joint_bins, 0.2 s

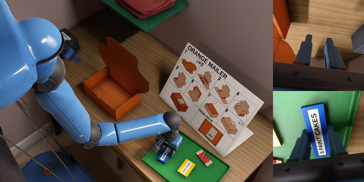R joints 26 7 81 0 -88 -42, 433 -391 19, 0 0 -100, -27 96 0, 35. L joints -1 -20 122 -1 -72 2, 421 213 131, 50 1 -87, -2 100 0, 28. Torso joints 734. Base. Camera -182 -870 1381, 42 46 -78, 74 -68 0

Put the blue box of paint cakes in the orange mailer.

128 128 128 128 128 128 0 128 128 128 128 128 128 75 128 128 128 128
